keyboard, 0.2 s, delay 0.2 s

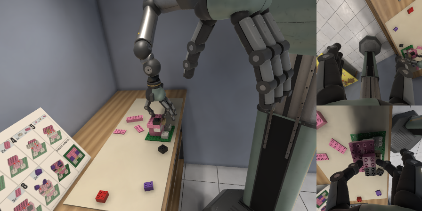R -50 438 739, 0 100 1, 96 0 -27, 31, tips 0 -25 144, 23 79 145, 0 24 146, -23 78 144. L 91 103 263, 0 100 0, -61 0 79, 126, tips 0 76 145, 23 -74 147, 0 -74 147, -23 -74 147. Base. Camera 555, -5 46 88, 99 11 0

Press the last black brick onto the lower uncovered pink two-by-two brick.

R> d1 r12 s16 e4 z27 index 0 5 -5 ring 0 5 -4
